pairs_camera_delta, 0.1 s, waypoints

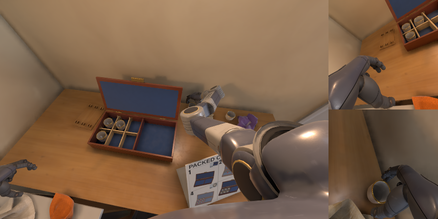R 204 -29 917, 0 60 80, -64 -62 46, 77, tips 15 1 124, 24 93 126, 7 93 126, -10 40 66, -21 40 59. L -529 269 486, 0 60 80, 13 79 -59, 72, tips 15 -3 124, 24 -90 126, 7 -91 125, -10 -40 66, -21 -39 59. Base. Head -19 53. Camera 1553, 0 -60 -80

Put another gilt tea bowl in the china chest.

R: position x=-1 y=+5 z=+6 rotation rx=+0.1 ry=+0.0 rz=+0.0 grip=-1 thumb thumb_x=+0 thumb_y=+0 thumb_z=+0 index index_x=+0 index_y=+1 index_z=+0 middle middle_x=+0 middle_y=+0 middle_z=+0 ring ring_x=+0 ring_y=+0 ring_z=+0 little little_x=+0 little_y=+0 little_z=+0 | L: position x=-1 y=+0 z=-1 rotation rx=+0.0 ry=+0.4 rz=+0.5 grip=-1 thumb thumb_x=+0 thumb_y=-1 thumb_z=+0 index index_x=+0 index_y=+1 index_z=+0 middle middle_x=+0 middle_y=+0 middle_z=+0 ring ring_x=+0 ring_y=+0 ring_z=+0 little little_x=+0 little_y=+0 little_z=+0 | base forward=+0 left=+0 turn_left=+0.0
